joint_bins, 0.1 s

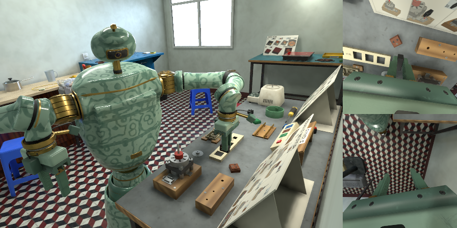R joints 132 71 -103 119 -117 122 -114, 428 -339 209, 0 -1 -100, 87 50 0, 56. L joints 102 52 -86 110 129 -115 -69, 490 242 118, -1 1 -100, 26 -96 -1, 15. Torso joints 232. Base. Camera 981 -322 581, -77 50 -39, 57 81 -8

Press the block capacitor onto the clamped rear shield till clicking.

128 128 128 128 128 128 128 130 130 126 127 129 130 127 131 1 128 128 128 128
